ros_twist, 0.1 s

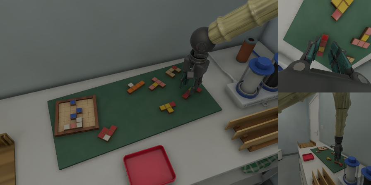R 686 -437 67, 1 1 -100, 100 9 1, 36. Camera 387 120 735, 47 -43 -77, -66 -75 1

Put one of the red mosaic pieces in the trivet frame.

twist: {linear: {x: -0.009, y: -0.014, z: -0.028}, angular: {x: 0.02, y: 0.05, z: 0.06}}
gripper: {position: 0.036}
